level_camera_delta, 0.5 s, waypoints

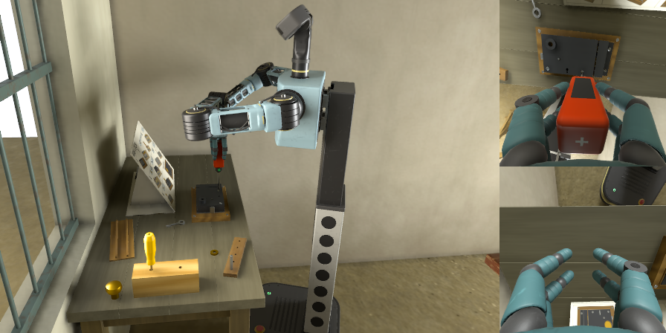R -138 730 1804, -1 100 1, 13 1 -99, 28, tips 19 -22 131, 19 22 131, -19 22 131, -19 -22 131. L -112 610 1505, 0 100 -1, -22 1 97, 34, tips 19 25 130, 19 -25 131, -19 -27 130, -19 23 130. Base. Camera 830, 1 40 92, 100 -2 0

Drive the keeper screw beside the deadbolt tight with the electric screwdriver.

R499500500500500500501t500499500i500500500m500500500r500500500 L496483518500497500485t500462481i501554454m501555453r502448458 B500500500
